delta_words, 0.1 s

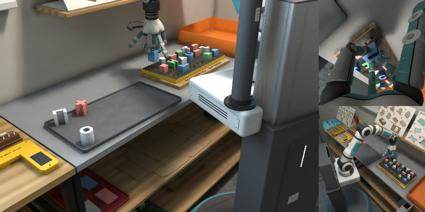R -36 508 1448, 1 100 3, 65 -3 76, 30, tips 0 -23 147, 110 -36 132, 14 19 147, -13 19 146, -109 -35 133. Base. Camera 1410, -1 48 88, 100 2 0

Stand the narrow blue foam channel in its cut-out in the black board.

R right 0 tipaway 0 close 2t500502499i500500500m499499500r501499500l499500499 B500500500
